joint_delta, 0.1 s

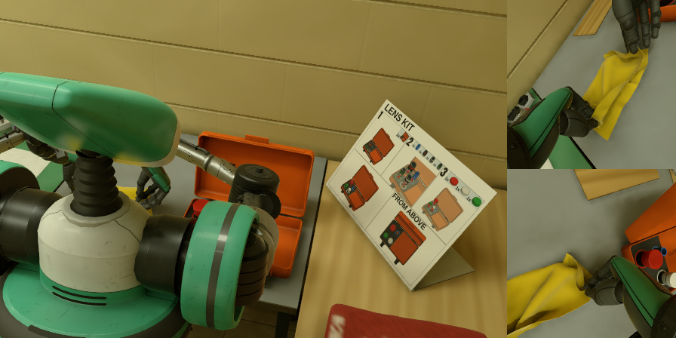R joints 83 0 -82 71 69 -94 127, 485 131 43, -30 47 -83, 45 -70 -56, 0, tips 14 42 124, 22 48 125, 5 49 126, -13 47 121, -28 49 110. L joints 34 72 -31 108 76 -62 -2, 484 315 37, -16 3 -99, -86 48 15, 0, tips 13 -41 124, 21 -49 125, 5 -48 125, -13 -47 122, -27 -49 109. Torso joints 206. Base. Camera -478 -336 950, 78 14 -60, 21 -98 5

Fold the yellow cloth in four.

R538493485514484466455500t506539477i496478488m500488493r500500500l500500500 L520498513499511479515500t507461477i497524487m500512493r500500500l500499500 B500500500
